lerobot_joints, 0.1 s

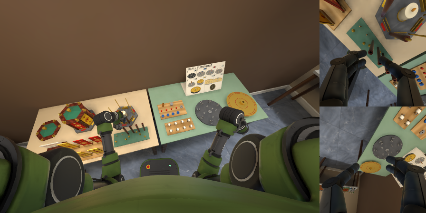R joints 28 -15 139 -47 -106 -85, 313 -453 1160, 30 -30 -91, 70 71 0, 61, tips 0 -40 145, 12 38 147, -12 38 147. L joints 15 -13 116 27 -78 132, 417 263 1020, -4 3 -100, 83 -55 -5, 28, tips 0 23 145, 12 -22 147, -12 -22 147. Torso joints 834. Base. Head -3 60. Camera 96 -4 1823, 50 -3 -87, -5 -100 0
{"right_j1.pos": 28.2, "right_j2.pos": -15.3, "right_j3.pos": 138.9, "right_j4.pos": -47.4, "right_j5.pos": -106.0, "right_j6.pos": -85.4, "right_grip.pos": 48, "right_thumb_x.pos": 0.0, "right_thumb_y.pos": -39.8, "right_thumb_z.pos": 145.3, "right_index_x.pos": 11.5, "right_index_y.pos": 38.4, "right_index_z.pos": 146.6, "right_middle_x.pos": -11.5, "right_middle_y.pos": 38.4, "right_middle_z.pos": 146.6, "left_j1.pos": 14.7, "left_j2.pos": -12.7, "left_j3.pos": 116.4, "left_j4.pos": 27.3, "left_j5.pos": -78.1, "left_j6.pos": 132.3, "left_grip.pos": 22, "left_thumb_x.pos": 0.0, "left_thumb_y.pos": 23.0, "left_thumb_z.pos": 145.2, "left_index_x.pos": 11.5, "left_index_y.pos": -21.8, "left_index_z.pos": 146.6, "left_middle_x.pos": -11.5, "left_middle_y.pos": -22.4, "left_middle_z.pos": 146.7, "t1.pos": 833.9, "forward.pos": 0.0, "left.pos": 0.0, "turn_left.pos": 0.0, "pan.pos": -3.1, "tilt.pos": 60.1}

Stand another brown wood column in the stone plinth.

{"right_j1.pos": 28.2, "right_j2.pos": -15.3, "right_j3.pos": 138.9, "right_j4.pos": -47.4, "right_j5.pos": -106.0, "right_j6.pos": -85.4, "right_grip.pos": 49, "right_thumb_x.pos": 0.0, "right_thumb_y.pos": -40.3, "right_thumb_z.pos": 145.3, "right_index_x.pos": 11.5, "right_index_y.pos": 38.8, "right_index_z.pos": 146.6, "right_middle_x.pos": -11.5, "right_middle_y.pos": 38.8, "right_middle_z.pos": 146.6, "left_j1.pos": 15.2, "left_j2.pos": -14.0, "left_j3.pos": 114.2, "left_j4.pos": 28.1, "left_j5.pos": -75.3, "left_j6.pos": 129.8, "left_grip.pos": 22, "left_thumb_x.pos": 0.0, "left_thumb_y.pos": 22.4, "left_thumb_z.pos": 145.1, "left_index_x.pos": 11.5, "left_index_y.pos": -22.5, "left_index_z.pos": 146.8, "left_middle_x.pos": -11.5, "left_middle_y.pos": -22.3, "left_middle_z.pos": 146.8, "t1.pos": 833.9, "forward.pos": -0.1, "left.pos": 0.1, "turn_left.pos": 0.0, "pan.pos": -3.1, "tilt.pos": 60.1}
